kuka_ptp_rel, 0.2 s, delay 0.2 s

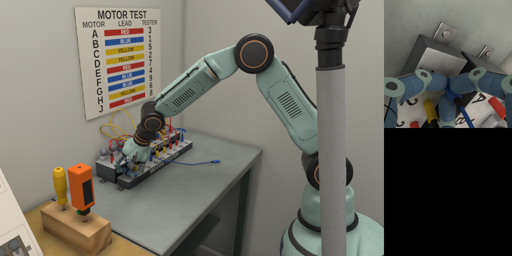R joints -21 21 100 -28 24 42, 559 179 49, 45 3 -89, 89 1 45, 8, tips 0 -10 141, 12 5 133, -12 6 132. Torso joints 136. Base. Camera -106 853 587, 48 -79 -37, -85 -53 3

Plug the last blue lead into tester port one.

PTP_REL {A1 -0.09, A2 0.48, A3 -0.37, A4 0.25, A5 0.53, A6 -0.28}
GRIP(0.0)
